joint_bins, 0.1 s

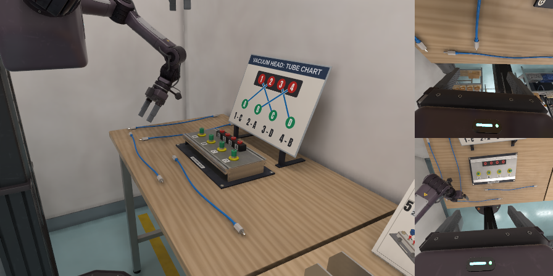R joints 141 0 -109 79 -84 54 163, 443 41 524, 0 0 -100, 0 -100 0, 110. L joints 87 35 -126 83 -75 32 131, 358 238 114, -59 -9 -80, 2 -100 9, 110. Torso joints 899. Base. Camera 55 -902 478, 43 82 -37, 89 -46 0

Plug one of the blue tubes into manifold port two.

128 128 128 128 128 128 128 255 130 125 125 126 126 127 128 255 128 128 128 128
